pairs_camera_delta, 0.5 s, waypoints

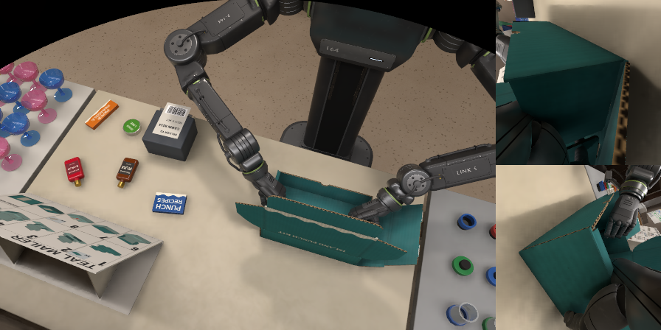R 58 114 990, -12 79 60, 94 28 -18, 6, tips 13 30 103, 18 48 105, 3 50 104, -10 49 102, -23 49 92. L 279 189 940, -11 97 21, 97 15 -21, 0, tips 13 -27 91, 17 -38 90, 5 -38 53, -9 -37 47, -18 -35 42. Base. Camera 942, -2 -49 -87

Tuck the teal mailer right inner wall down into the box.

R: position x=-4 y=+2 z=+0 rotation rx=-1.0 ry=+1.4 rz=-2.4 grip=-6 thumb thumb_x=+3 thumb_y=+25 thumb_z=-12 index index_x=-1 index_y=-18 index_z=-8 middle middle_x=+1 middle_y=-6 middle_z=-2 ring ring_x=+0 ring_y=-4 ring_z=-1 little little_x=+0 little_y=-2 little_z=-1 | L: position x=+0 y=+5 z=+5 rotation rx=-2.0 ry=-0.8 rz=+0.8 thumb thumb_x=+4 thumb_y=-20 thumb_z=-11 index index_x=+2 index_y=+11 index_z=-9 middle middle_x=+0 middle_y=+1 middle_z=+0 ring ring_x=+0 ring_y=+1 ring_z=+0 little little_x=+0 little_y=+0 little_z=+0 | base forward=+0 left=+0 turn_left=+0.0
